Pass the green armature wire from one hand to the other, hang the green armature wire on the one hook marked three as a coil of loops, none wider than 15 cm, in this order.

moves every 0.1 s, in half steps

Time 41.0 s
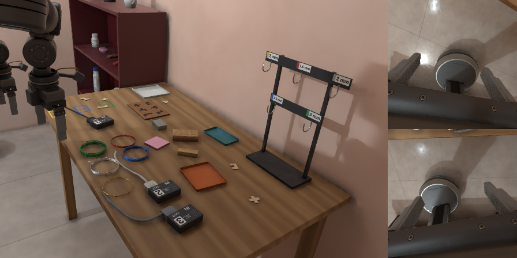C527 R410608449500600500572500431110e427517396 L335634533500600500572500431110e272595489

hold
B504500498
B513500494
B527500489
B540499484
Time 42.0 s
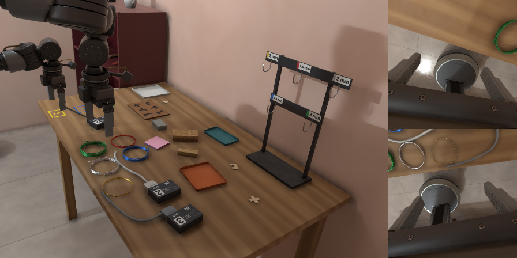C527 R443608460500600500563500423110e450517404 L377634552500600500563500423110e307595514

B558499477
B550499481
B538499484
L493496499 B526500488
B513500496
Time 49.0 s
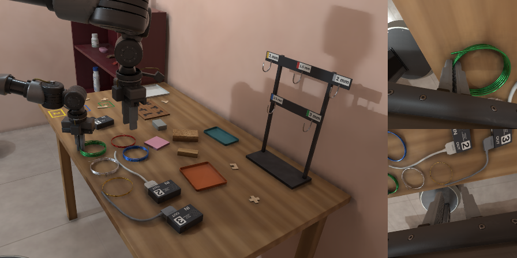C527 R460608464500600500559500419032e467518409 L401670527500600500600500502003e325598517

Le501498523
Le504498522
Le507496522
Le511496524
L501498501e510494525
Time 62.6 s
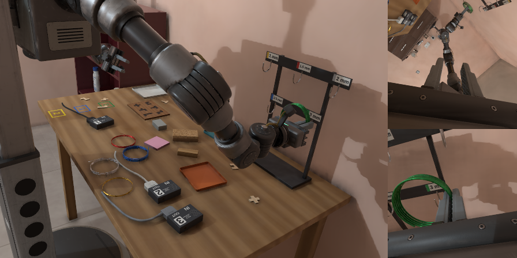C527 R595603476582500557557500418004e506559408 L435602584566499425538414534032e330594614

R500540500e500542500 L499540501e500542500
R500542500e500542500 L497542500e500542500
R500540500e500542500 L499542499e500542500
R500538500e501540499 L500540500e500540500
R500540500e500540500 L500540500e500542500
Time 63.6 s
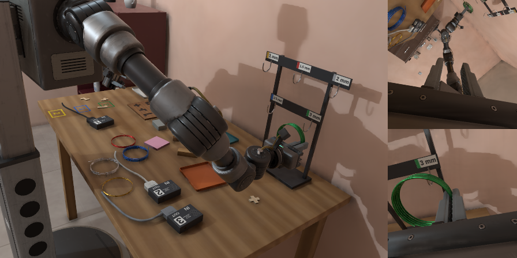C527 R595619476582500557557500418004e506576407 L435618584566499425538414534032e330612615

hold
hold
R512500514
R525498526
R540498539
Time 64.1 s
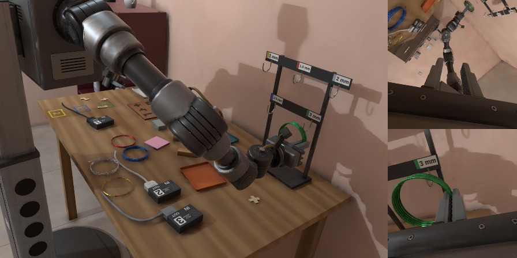C527 R598619478582500557557500418004e507577409 L435619583566499425538414534032e329612615

R552498547
R553500546
R547500538
R537502528
R528502520
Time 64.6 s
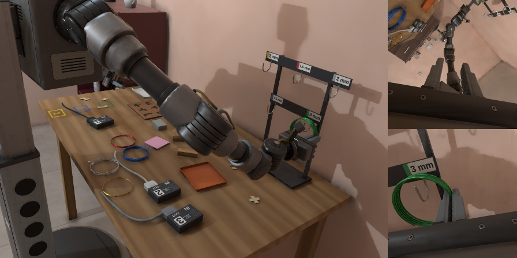C527 R610620489582500557557500418004e511583421 L435619584566499425538414534032e329612615

R516514509
R506526503
R501538501
R499544501
R500540500
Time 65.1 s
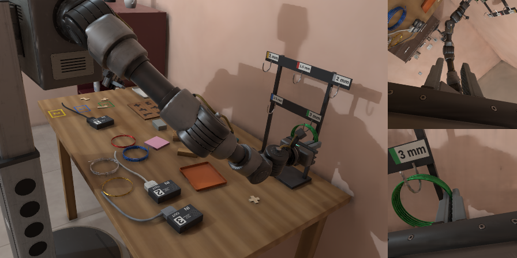C527 R613627490582500557557500418004e511590428 L435619584566499425538414534032e329612615

R500526500
R500512500
R499504499
hold
hold
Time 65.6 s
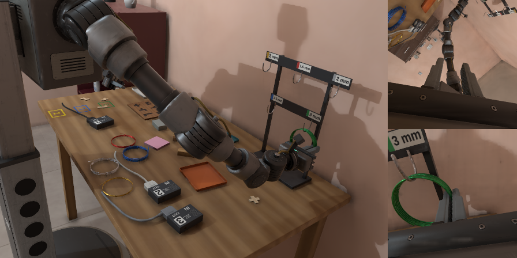C527 R613630490582499557557500418004e510592431 L435619584566499424538414534032e329612615

R500502500499500501540
R500502500499500501540
R500502500500500500540
R500502500500500500540
R500498500500500500531
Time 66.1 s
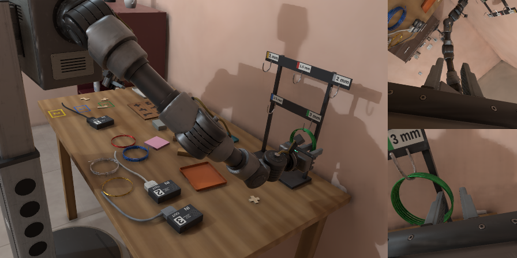C527 R613631490582500557557500418034e510592431 L435619584566499425538414534032e329612615

R500498500
hold
hold
R497500497
R480500487
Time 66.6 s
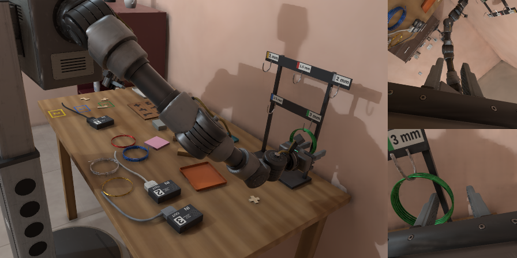C527 R612631490582500557557500418051e510592430 L435619584566499424538414534032e329612615

R459498471e489482452
R437498453e483474430
R420498443e475468420
R410500439
R414498440
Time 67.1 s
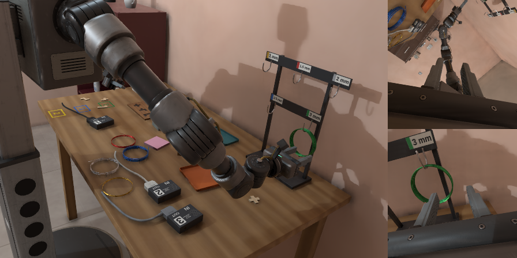C527 R595631478582501557557500418051e504585412 L435619584566499424538414534032e330612615

R430498452
R450498465
R474500481
hold
hold
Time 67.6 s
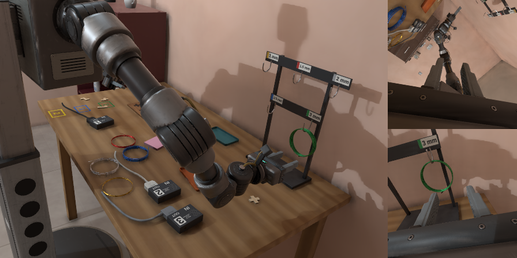C527 R584631470582500557557500418051e501581405 L435619584566499425538414534032e329612615

hold
hold
hold
hold
hold
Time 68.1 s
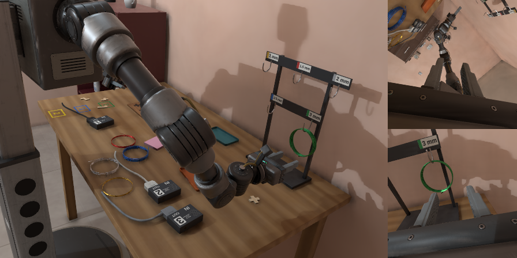C527 R584630470582500557557500418051e501581405 L435619584566499424538414534032e329612615

hold
hold
hold
hold
hold
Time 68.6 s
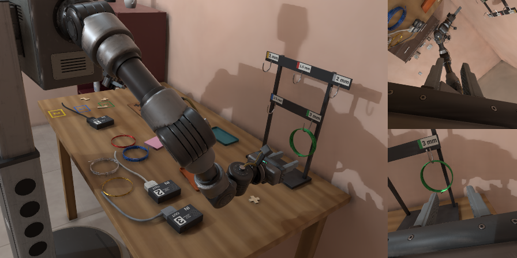C527 R584630470582500557557500418051e501581405 L435619584566499424538414534032e329612615

done
